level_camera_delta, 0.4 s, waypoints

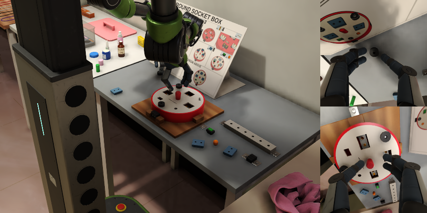R 72 732 1269, 10 99 6, 85 -12 51, 42, tips 0 -30 146, 12 29 147, -12 29 147. L 5 796 1539, -1 100 7, 18 7 -98, 32, tips 0 25 145, 12 -24 147, -12 -24 146. Base. Camera 836, 0 55 84, 100 -1 0

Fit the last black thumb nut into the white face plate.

R516501416507447491501t500500500i500500500m500500500 L500500500500500500501t500500500i500501500m500500500
